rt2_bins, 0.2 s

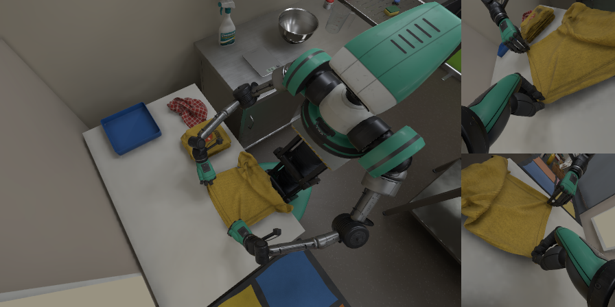R 508 -161 868, 6 4 -100, 12 99 5, 0, tips 14 41 124, 21 49 125, 6 49 125, -12 47 121, -27 49 109. L 523 112 869, 7 -5 -100, -2 100 -5, 0, tips 14 -39 125, 22 -51 126, 2 -48 125, -13 -47 122, -28 -49 109. Base. Camera 665 166 1916, -28 -34 -90, -83 55 5

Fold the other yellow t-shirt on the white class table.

0 131 129 136 130 127 131 255 128 128 128 128 128 128 128 128 128 128 128 128 128 128 128 128 129 135 126 128 130 255 128 128 128 128 128 128 128 128 128 128 128 128 128 128 128 128 128 128
